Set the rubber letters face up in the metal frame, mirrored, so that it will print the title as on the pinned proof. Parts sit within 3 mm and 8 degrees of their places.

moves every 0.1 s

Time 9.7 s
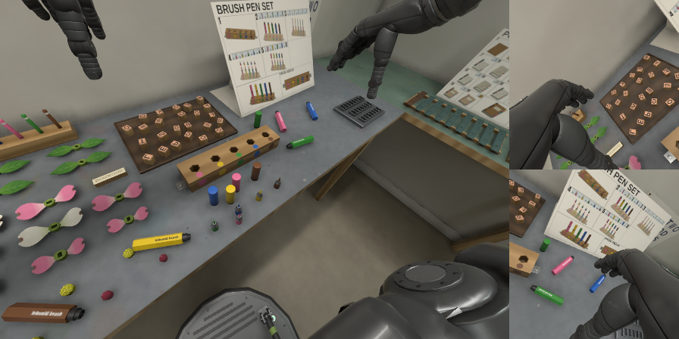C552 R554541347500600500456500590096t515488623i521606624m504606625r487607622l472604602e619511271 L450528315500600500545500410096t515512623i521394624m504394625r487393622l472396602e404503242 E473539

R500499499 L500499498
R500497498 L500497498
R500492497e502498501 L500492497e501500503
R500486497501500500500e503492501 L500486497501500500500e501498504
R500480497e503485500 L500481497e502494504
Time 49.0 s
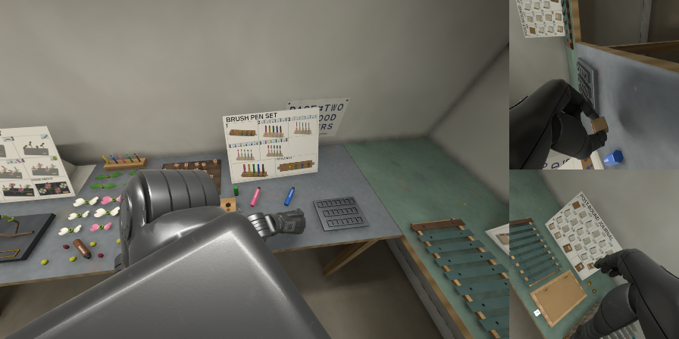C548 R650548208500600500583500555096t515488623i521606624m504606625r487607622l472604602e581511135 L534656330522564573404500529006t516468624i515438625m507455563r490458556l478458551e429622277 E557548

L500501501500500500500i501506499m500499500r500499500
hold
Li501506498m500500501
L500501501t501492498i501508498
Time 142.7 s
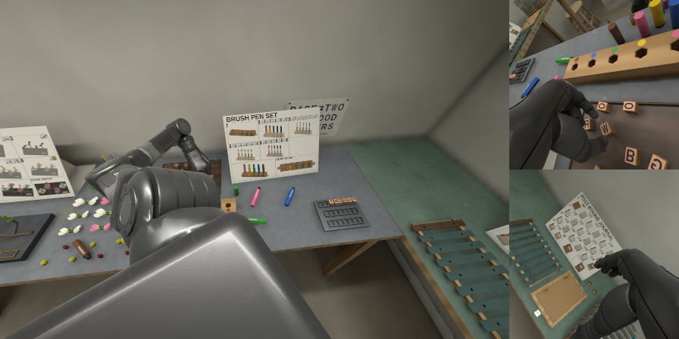C548 R650547208500600500583500555096t515488623i521606624m504606625r487607622l472604602e582511134 L440653373500600500432500574015t515475624i515432626m506457574r490460566l479461560e412590321 E557548

hold
hold
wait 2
L503500501
hold
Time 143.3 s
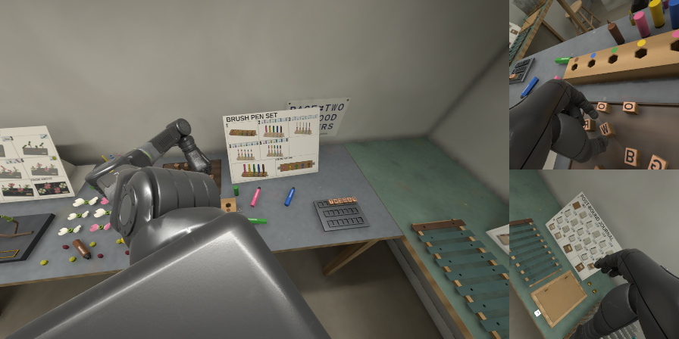C548 R650547208500600500583500555096t515488623i521606624m504606625r487607622l472604602e582511134 L440653373500600500432500574015t515475624i515432626m506457574r490460566l479461560e412590322 E557548

hold
hold
L501505500
L501511499
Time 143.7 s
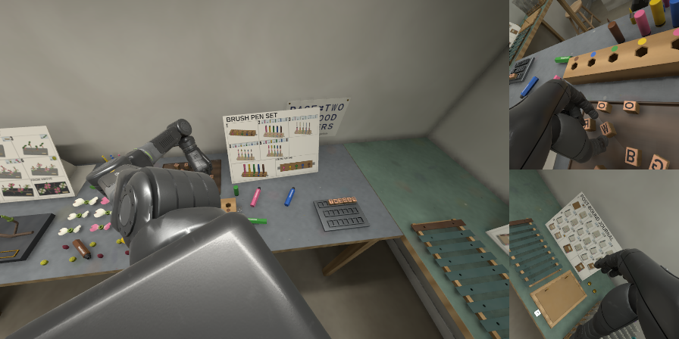C548 R650547208500600500583500555096t515488623i521606624m504606625r487607622l472604602e582511134 L440655373500600500432500574015t515475624i515432626m506457574r490460566l479461560e412590322 E557548

L502515500
L501515500
L501513500
L501509500
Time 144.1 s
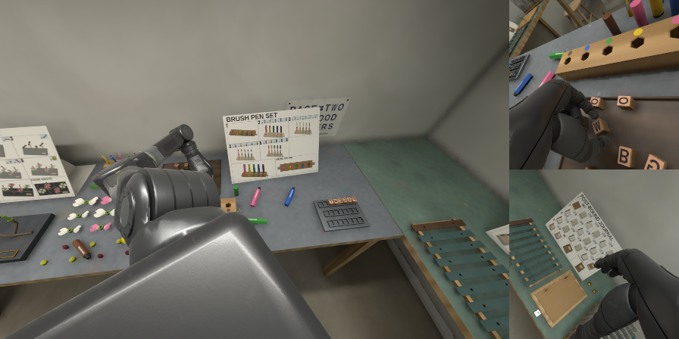C548 R650547208500600500583500555096t515488623i521606624m504606625r487607622l472604602e581511134 L440661373500600500432500574015t515475624i515432626m506457574r490460566l479461560e414592322 E557548

L501504500500501500500
hold
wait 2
L501499500500499500500t500496500i500506500
hold
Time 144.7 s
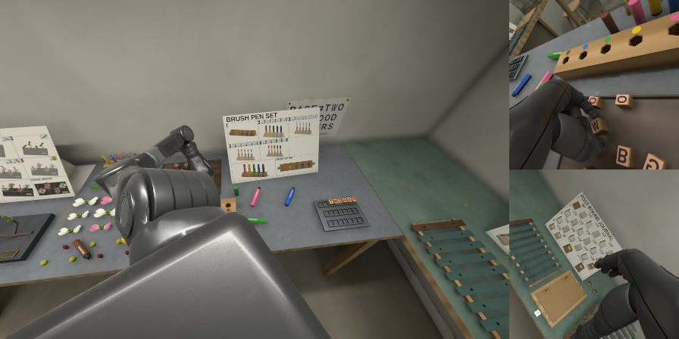C548 R650547208500600500583500555096t515488623i521606624m504606625r487607622l472604602e581511134 L440661373500600500433500574014t515474624i515433626m506457574r490460566l479461560e415592323 E557548

Lt500496500i501507499
Lt500496500i501507500
L501499500500499500500t500499500i500504500
L501498500t501489497i502511496m500500499r500500499l500500499
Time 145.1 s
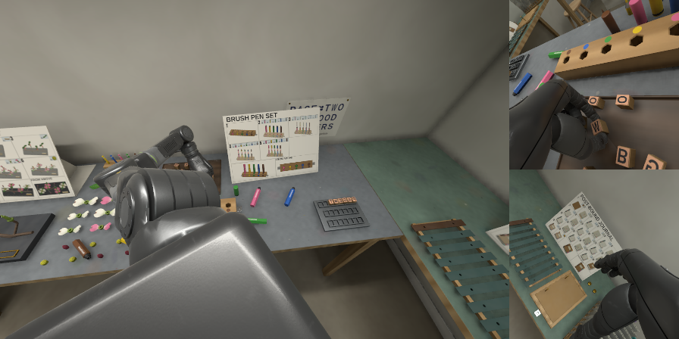C548 R650547208500600500583500555096t515488623i521606624m504606625r487607622l472604602e581511134 L440661373500600500432500574008t515471624i516439626m506457574r490460566l479461560e415592322 E557548

L501488500500500500500t502476491i504523489m500500497r500500497l500500497
L503476500t504467486i506530484l501500497
L513461501500497500500m500500497r500500497
L527454502500492501500t504468486i506530485m500500497r500500497l501499498e493491498
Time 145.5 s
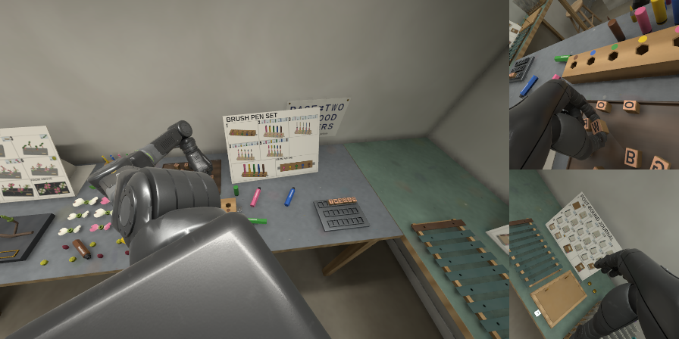C548 R650547208500600500583500555096t515488623i521606624m504606625r487607622l472604602e582511134 L441655373501600500432500573006t515469624i516441625m506457572r490460563l479461557e413590321 E557548

L546460503500488501500m500500497l501500498e499496502
L561473504500485500500m500500497r500500497l500500498e506502507
L570487505499482499500m500500497r500500497l500500498
L572494506500480499500
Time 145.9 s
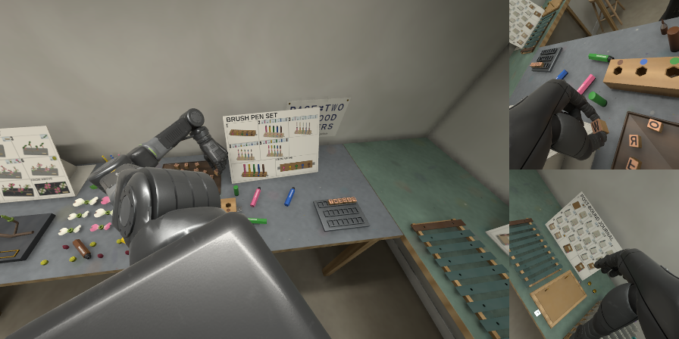C548 R650548208500600500583500555096t515488623i521606624m504606625r487607622l472604602e582511134 L462642375500600500419500558005t515469624i516440625m506456568r491460559l479460554e414590323 E557548

L573499505500477500500i506531484m500500497r500499498l500499498
L574500505500475500500
L574500504500473499500m500500497r499499498
L573499504501471499500
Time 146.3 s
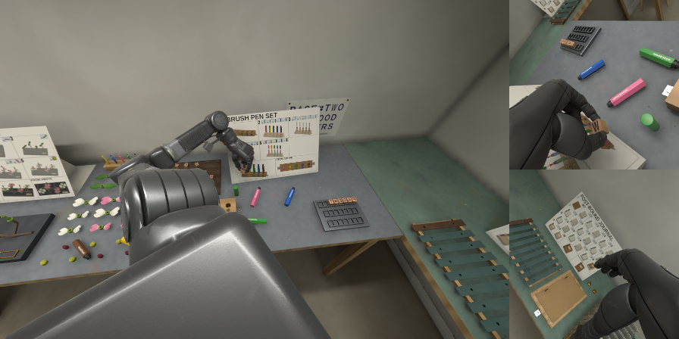C548 R650548208500600500583500555096t515488623i521606624m504606625r487607622l472604602e581511134 L490641376499600499405499530005t515469624i516440625m506456564r490459557l479459552e421595328 E557548

L574500501501468499500m500499498r499499499l500499499
L573500499501466499500
L573500495501464499500
L571500492502463499500r500498499e540525507
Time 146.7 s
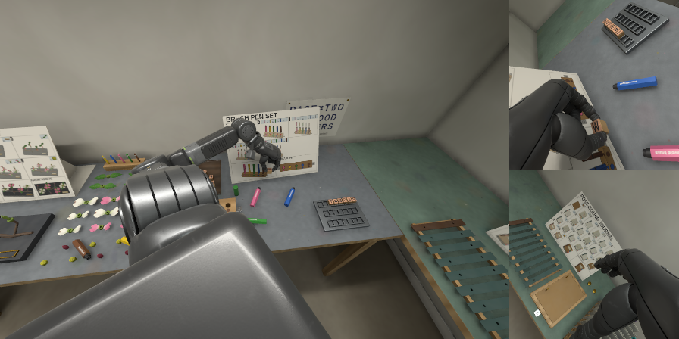C548 R650548208500600500583500555096t515488623i521606624m504606625r487607622l472604602e581511134 L517642376499600499401499486006t515469624i516440625m506455563r490458556l478459551e430599333 E557548

L569500488502462499500e550535500
L565500484501462499500e560540493
L560499480501462500500e566540486
L555499475501462500500
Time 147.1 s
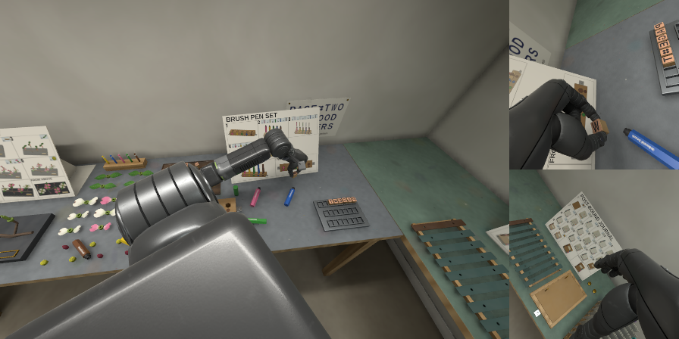C548 R650548208500600500583500555096t515488623i521606624m504606625r487607622l472604602e581511134 L542642371499600499420499440006t515469624i516440625m506455563r490457556l478458551e451613332 E557548

L549500469502462500500
L544501466501462500500
L540504465501462501500
L538508466501462501500
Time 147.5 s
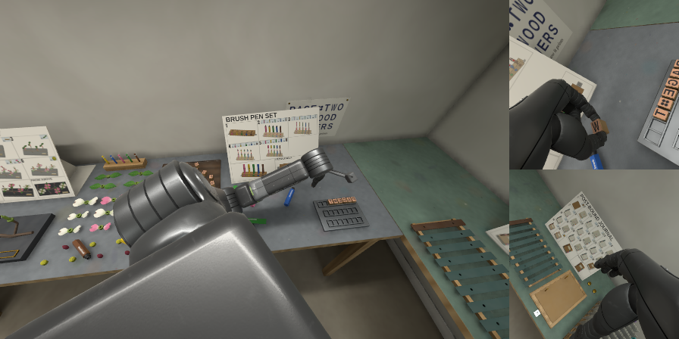C548 R650548208500600500583500555096t515488623i521606624m504606625r487607622l472604602e581511134 L558642360500600500453500412006t515469624i516440625m506455563r490457556l478458551e478623321 E557548

L533516469501463501500
L527521474500465501500
L516523484500472501500
L507519492500481501500
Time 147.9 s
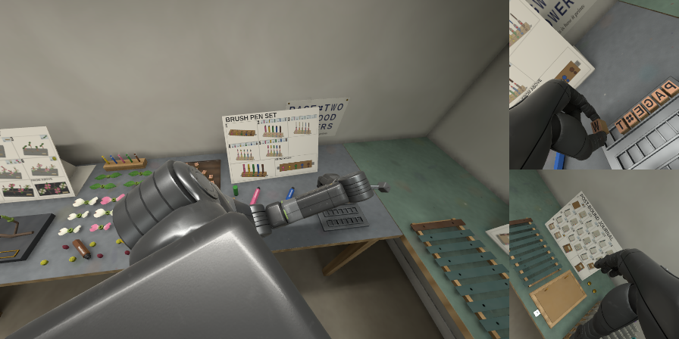C548 R650548208500600500583500555096t515488623i521606624m504606625r487607622l472604602e580511135 L570648349499600500499500400006t515469624i516440625m506455563r490457556l478458551e497625308 E557548

L501512498501490500500
hold
hold
hold
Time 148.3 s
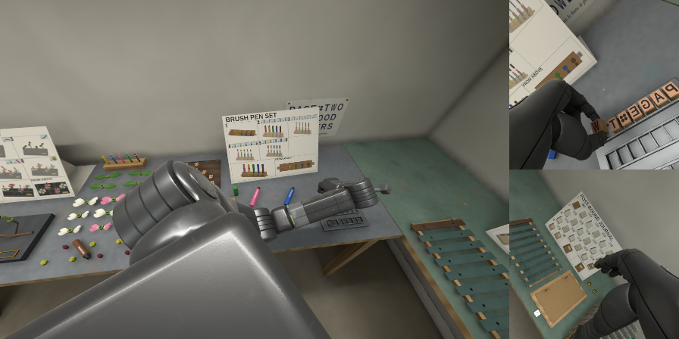C548 R650548208500600500583500555096t515488623i521606624m504606625r487607622l472604602e581511135 L571652348499600500512501401006t515469624i516440625m506455563r490457556l478458551e500625306 E557548

hold
hold
L498500501
L497500502
hold
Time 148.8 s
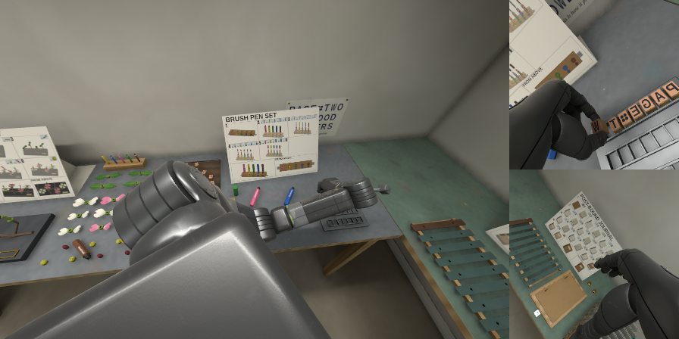C548 R650548208500600500583500555096t515488623i521606624m504606625r487607622l472604602e580511135 L571652348499600500512501401006t515469624i516440625m506455563r490457556l478458551e499625306 E557548

hold
hold
L499502500501498500500
L499504499502497500500
L499508499
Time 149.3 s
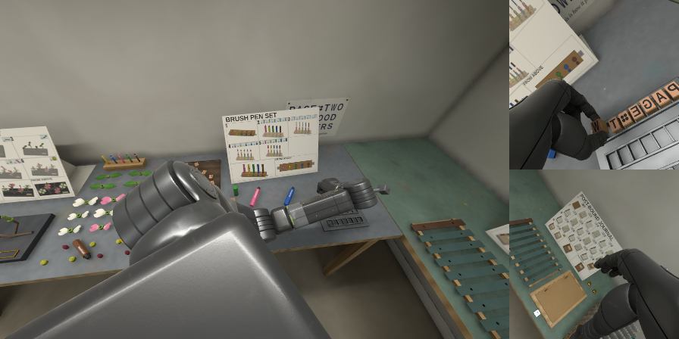C548 R650548208500600500583500555096t515488623i521606624m504606625r487607622l472604602e581511135 L570653348499600502514502401006t515469624i516440625m506455563r490457556l478458551e499625305 E557548

L499509500
hold
L499502501
hold
hold
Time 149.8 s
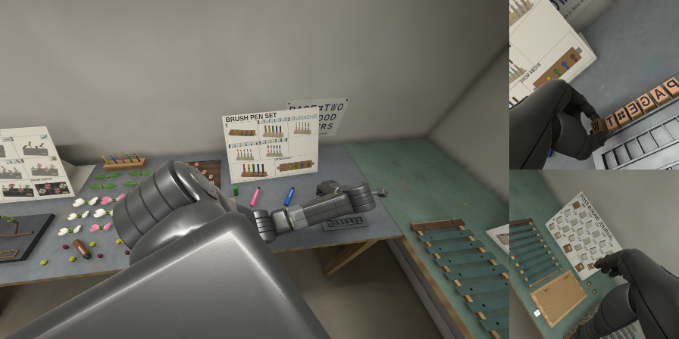C548 R650548208500600500583500555096t515488623i521606624m504606625r487607622l472604602e581511135 L570656348499600502515502401006t515469624i516440625m506455563r490457556l478458551e499626305 E557548

L499500501
L499501501
L499503501
L499504501
L499505500
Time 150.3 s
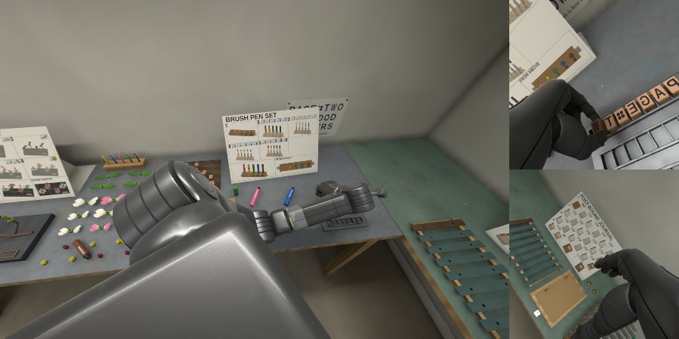C548 R650548208500600500583500555096t515488623i521606624m504606625r487607622l472604602e581511135 L570657348499600502515502401006t515469624i516440625m506455563r490457556l478458551e499626305 E557548

L499506500e498500502
L499506500
hold
hold
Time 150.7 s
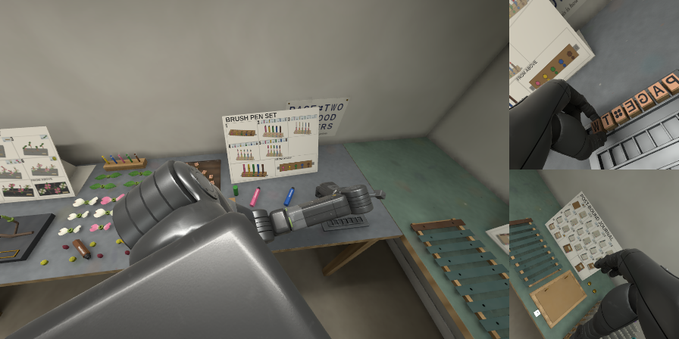C548 R650548208500600500583500555096t515488623i521606624m504606625r487607622l472604602e581511135 L570659348499600502515503401006t515469624i516441625m506455563r490457556l478458551e498626305 E557548

Lt503477492i504522491
L499501501500499500500t501493498i501507498
Lt500501500i499500500
Lt499501500i497499500
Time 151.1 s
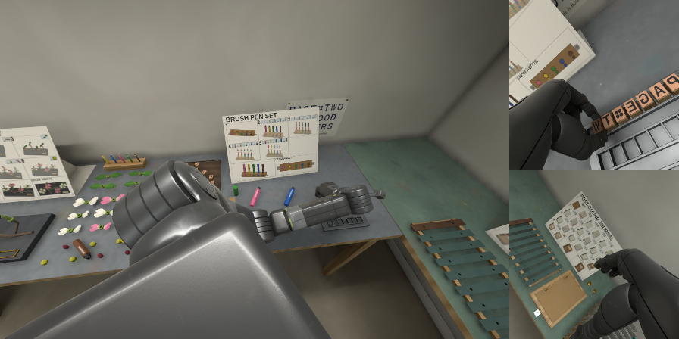C548 R650548208500600500583500555096t515488623i521606624m504606625r487607622l472604602e581511135 L570659348499600503515503401007t516470624i518440626m506455563r490457556l478458551e498626305 E557548

Lt500501500i499499500
L500500500500499500500t500502500i499498500
L499499500t500504500i499494500m500500502r500501502l500501501
L499497500t500505500i499494499m500501505r500502504
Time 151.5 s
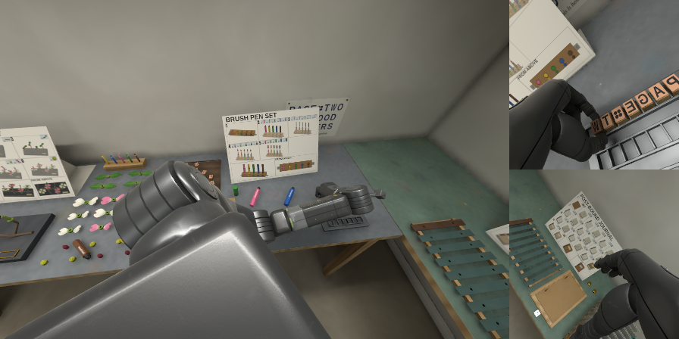C548 R650548208500600500583500555096t515488623i521606624m504606625r487607622l472604602e581511135 L570659348499600503516503401012t515473624i516436626m506455563r490457556l478459551e499626305 E557548

L499488501t500502500i499495499m500501504r500503505l501502505
L496477501500501499500i500498500m500501507r500501506l501501504
L485465504500500499500t500499500m500500504
L469460507500498498500i500501500m500499504r500500504l500500502
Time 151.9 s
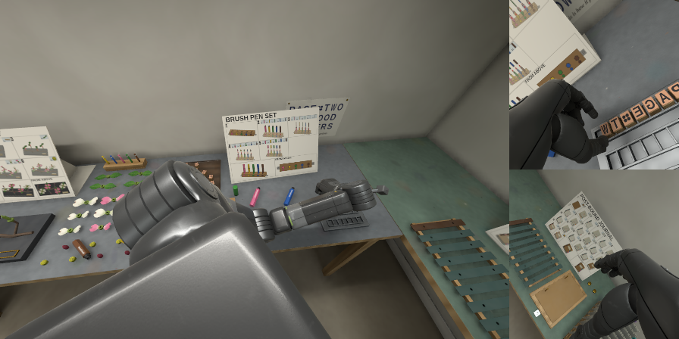C548 R650548208500600500583500555096t515488623i521606624m504606625r487607622l472604602e580511135 L568652348500600503516503401016t515475624i515431625m506457570r490459563l479460556e498626306 E557548

L451465511500496498500i500501500m500500502r500500502
L437477513500495498500m500500502r500500502l500500502e455508509
L430490514500495498500m500500502e445508507
L428496515500495498500m500500502l500500502
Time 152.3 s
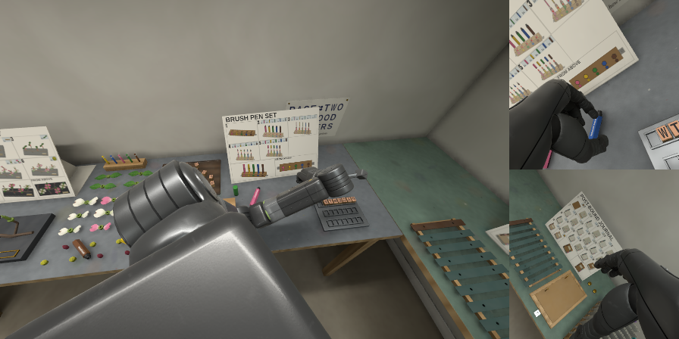C548 R650548208500600500583500555096t515488623i521606624m504606625r487607622l472604602e581511135 L547641353503600503522503402016t515475624i515432625m507457573r490459566l478461558e482628309 E557548

L428500515500495498500
L429500515500495498500
L430500515500495498500
L430500515500495498500l501500500
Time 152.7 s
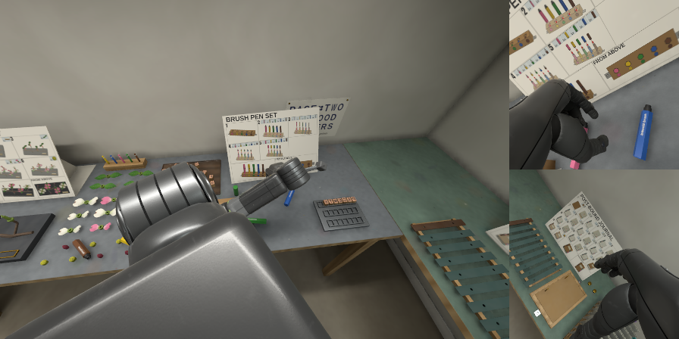C548 R650548208500600500583500555096t515488623i521606624m504606625r487607622l472604602e581511134 L520641358506600503528502404016t515475624i515432625m507457574r490459566l478461559e459629306 E557548

L430500516500495498500e440488485
L431500517500495499500
L431499519501495499500
L431500520501495498500
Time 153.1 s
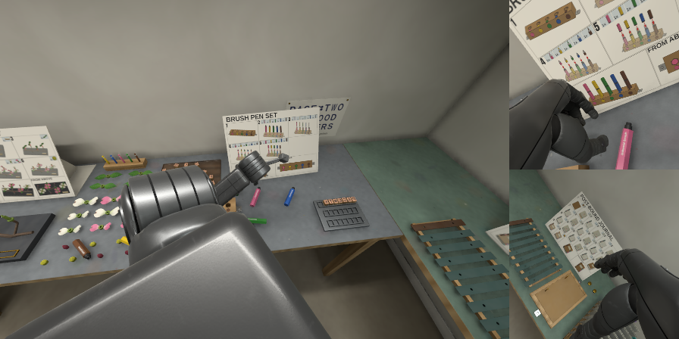C548 R650548208500600500583500555096t515488623i521606624m504606625r487607622l472604602e581511134 L497641364508600504533501406016t515475624i515432625m507457574r490459566l479461559e437624299 E557548

L432500522501495498500
L432500524501495498500e465481477
L435500527501495498500e471482483
L436500530501495498500e476483489
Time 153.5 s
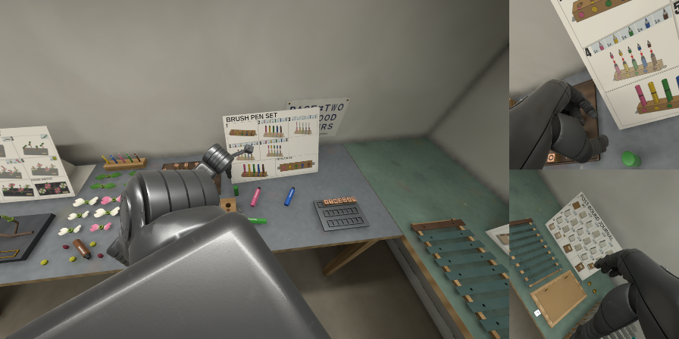C548 R650548208500600500583500555096t515488623i521606624m504606625r487607622l472604602e581512135 L467641373512599506540500408016t515475624i515432625m507457574r490459566l479461559e423617290 E557548

L438500534501495498500e482486497
L439500538501495498500e486487505
L444502542501495498500e490489513
L446506545501495499500e494490519
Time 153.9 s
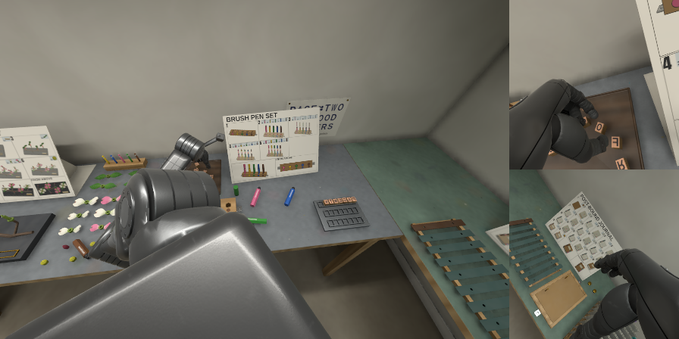C548 R650548208500600500583500555096t515488623i521606624m504606625r487607622l472604602e582511135 L444642387515599507546500411016t515475624i515432625m507457574r490459566l479461559e417612292 E557548

L452515543501495499500e498493521
L459523537501495499500e502497518
L473528525501496499500
L486526513501497499500
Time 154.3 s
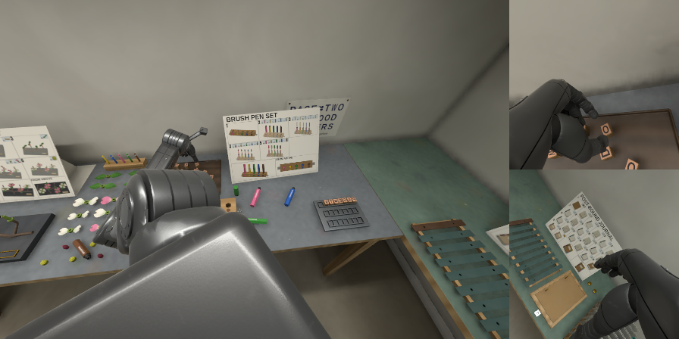C548 R650548208500600500583500555096t515488623i521606624m504606625r487607622l472604602e582511134 L427649401516598509551499414016t515475624i515432625m507457574r490459566l479461559e417610299 E557548

L497518504
hold
L503501500501500501500
L502499500
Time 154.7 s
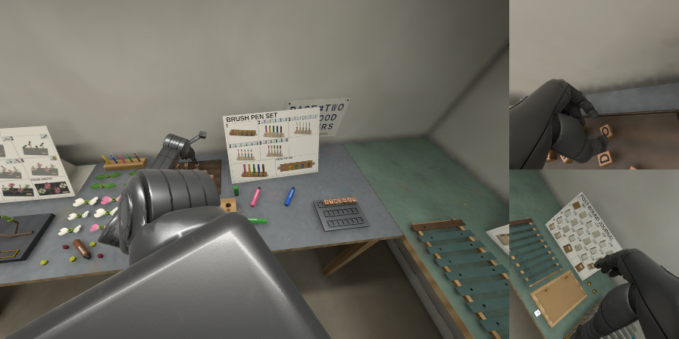C548 R650548208500600500583500555096t515488623i521606624m504606625r487607622l472604602e582511134 L426654403517598510552500415016t515475624i515432625m507457574r490459566l479461559e418611299 E557548

hold
L502502501
L504508501
L504513501500501500500
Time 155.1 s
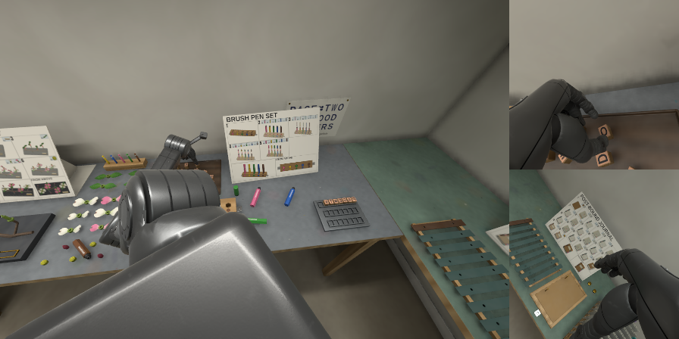C548 R650548208500600500583500555096t515488623i521606624m504606625r487607622l472604602e582511134 L427654403516598510552500415016t515475624i515432625m507457574r490459566l479461559e419612299 E557548

L503516501
L501514501
L501511501
L501506500
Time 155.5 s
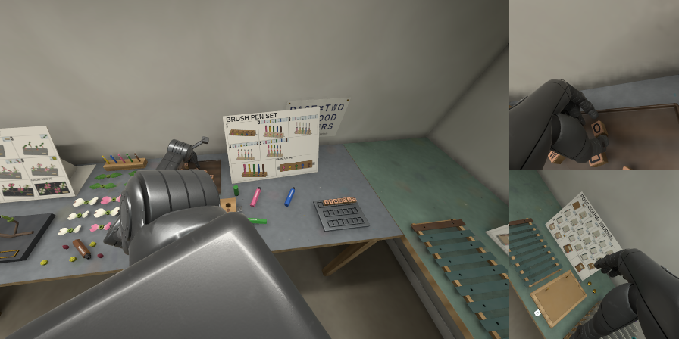C548 R650548208500600500583500555096t515488623i521606624m504606625r487607622l472604602e582511134 L427660403517598510551500414016t515475624i515432625m507457574r490459566l479461559e421613299 E557548

L501503500
hold
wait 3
L501499500
L502499500
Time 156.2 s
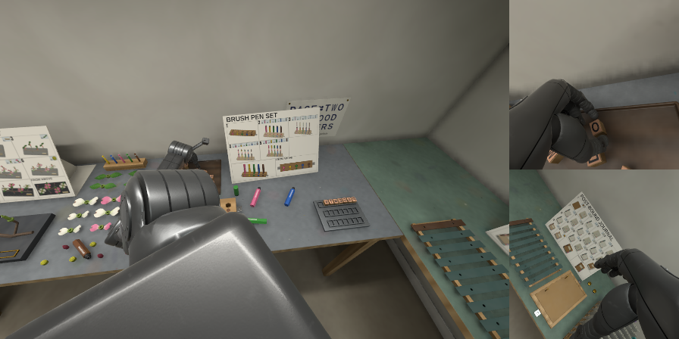C548 R650548208500600500583500555096t515488623i521606624m504606625r487607622l472604602e582511134 L427661403517598510551500414016t515475624i515432625m507457574r490459566l479461559e421613299 E557548

hold
L502499500
hold
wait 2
Lt500496500i500505500
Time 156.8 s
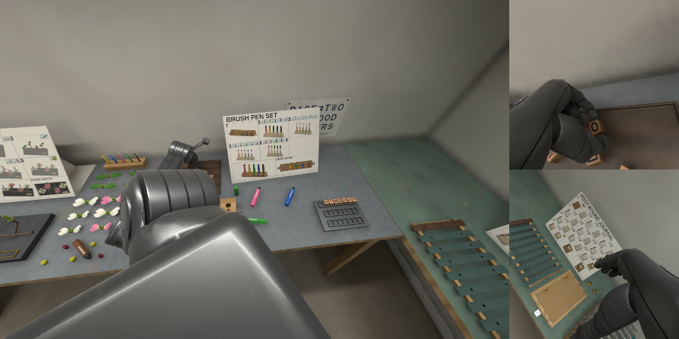C548 R650548208500600500583500555096t515488623i521606624m504606625r487607622l472604602e582511134 L428661403517598510551500414016t515475624i515432625m507457574r490459566l479461559e421614299 E557548

hold
L501499500500501500500t500496500i500505500
Lt499496500i500505500
Li500505500
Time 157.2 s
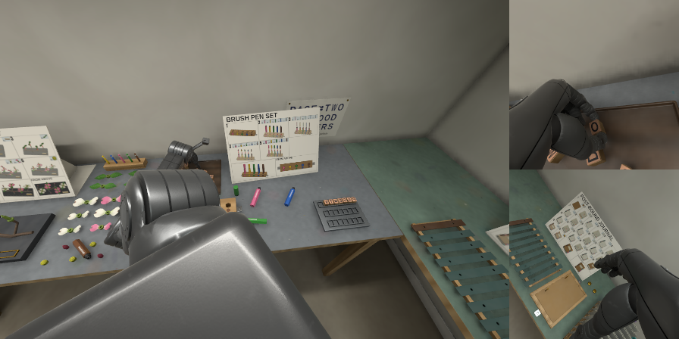C548 R650548208500600500583500555096t515488623i521606624m504606625r487607622l472604602e582511134 L428661403517598510550500414008t515470624i515437626m507457574r490459566l479461559e421613298 E557548

L501498501t501496499i501505498
L501489501t502484495i503517494m500500498r500500498l500500498
L502477499500499500500t504472488i505527487m500500497r500500497
L508462493500500500500t504468486i506530485m500500497r500500497l501500497
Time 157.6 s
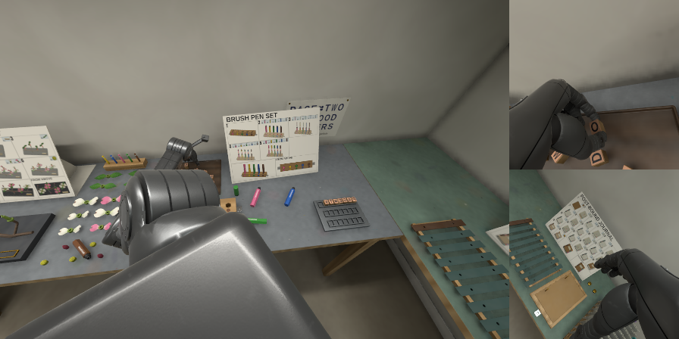C548 R650548208500600500583500555096t515488623i521606624m504606625r487607622l472604602e582511134 L428656402517598510551500414005t515468624i516439625m507457572r490459564l479461557e420613298 E557548

L517454485500503500500i506531485m500500497r500500497e487490493
L531460472499505500500m500500497r500500497l501500498e489494486
L542473462499505500500m500500497r500500497l500500498e495501479
L551487455499505500500m500500497r500500497l500500498e503508475
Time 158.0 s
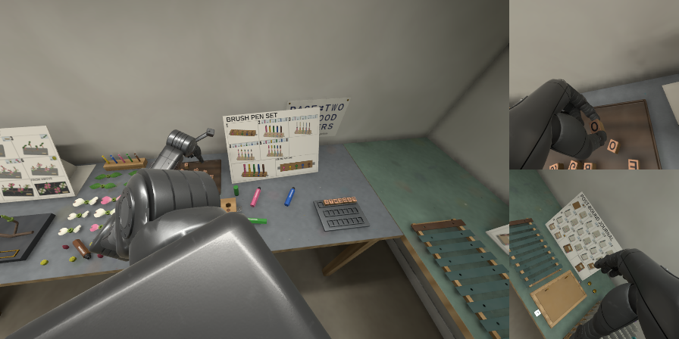C548 R650547208500600500583500555096t515488623i521606624m504606625r487607622l472604602e582511135 L440642391517598509546500411005t515468624i516440625m507456568r490460560l479460554e417611294 E557548

L554494455499505500500e507510476
L558498458499506500500m500500497r500499497l500499498e511512482
L561500463499506500500e514514490
L564501468500505500500m500500497l500499498e518515499
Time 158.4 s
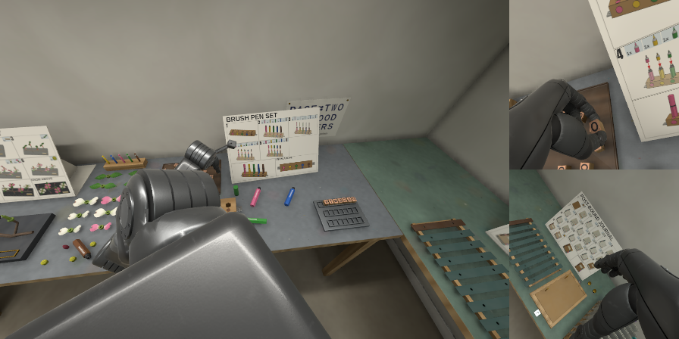C548 R650548208500600500583500555096t515488623i521606624m504606625r487607622l472604602e581511135 L462641376517598508540500408005t515468624i515439625m507456565r490459557l479459552e420615287 E557548

L566501472499505500500
L566500476499505500500m500499498r499499499l500499499
L567500478499506500500
L568500479500506499500
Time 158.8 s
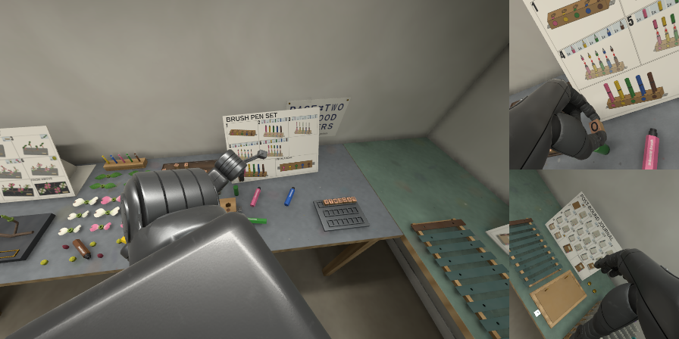C548 R650547208500600500583500555096t515488623i521606624m504606625r487607622l472604602e581511135 L487641366517598506534500406006t515468624i515439625m507455563r490458556l478458551e430622290 E557548

L569500481500506500500
L569499483499505500500e545515522
L569500484499505500500e549513522
L569500485499505499500e552511518
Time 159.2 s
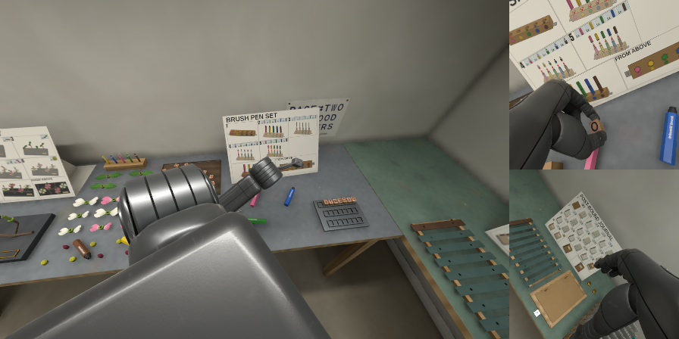C548 R650548208500600500583500555096t515488623i521606624m504606625r487607622l472604602e581512135 L511641360517598505528500404006t515468624i515439625m507455563r490458556l478458551e447628298 E557548

L568500486499505500500e554510514
L568499486500505500500e556506511
L569500485500506500500e556503508
L567502486500506499500
